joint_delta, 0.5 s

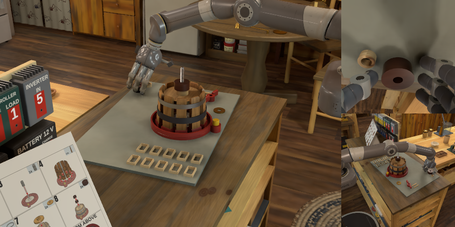R joints 12 80 2 33 -6 59 -132, 900 -129 45, 33 10 -94, -17 98 5, 64, tips 0 -44 176, 30 42 178, 0 43 178, -30 42 178. Torso joints 840. Base. Camera 78 1393 806, 36 -81 -46, -91 -41 1

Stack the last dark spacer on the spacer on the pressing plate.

R500502500498500499500470t500514500i500486500m500486500r500486500 B500500500
